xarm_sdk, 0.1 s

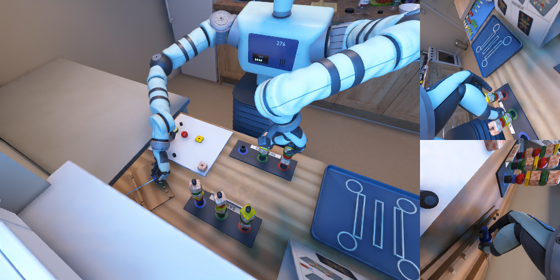R 691 -185 28, 53 -40 -75, 44 88 -16, 11, tips 13 23 104, 13 57 105, 6 36 59. L 501 175 195, -10 -34 -94, 32 -90 29, 28, tips 13 -11 105, 12 -67 105, 5 -36 62. Base. Camera 857 199 634, -52 -38 -77, -51 86 -8
right.set_servo_cartesian([691.0, -184.7, 28.5, -168.2, 40.4, 161.2])
right.set_gripper_position(117)
right.move_thumb(12.8, 22.7, 104.4)
right.move_index(12.5, 56.6, 104.8)
right.move_middle(5.6, 36.1, 59.5)
left.set_servo_cartesian([501.3, 175.3, 194.5, 162.7, 11.7, 16.2])
left.set_gripper_position(294)
left.move_thumb(12.5, -11.3, 104.5)
left.move_index(12.4, -67.3, 105.3)
left.move_middle(5.0, -36.3, 62.4)
base.move(0.0, 0.0, 0.0)

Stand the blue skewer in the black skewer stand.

right.set_servo_cartesian([686.2, -182.8, 47.6, -168.2, 40.4, 161.2])
right.set_gripper_position(0)
right.move_thumb(13.8, 32.8, 101.7)
right.move_index(14.5, 47.6, 102.8)
right.move_middle(5.6, 36.1, 56.5)
left.set_servo_cartesian([503.1, 114.5, 192.2, 152.1, 14.3, 6.3])
left.set_gripper_position(292)
left.move_thumb(12.3, -11.9, 104.5)
left.move_index(12.4, -67.5, 105.3)
left.move_middle(4.7, -36.5, 62.2)
base.move(0.1, 0.0, 0.0)
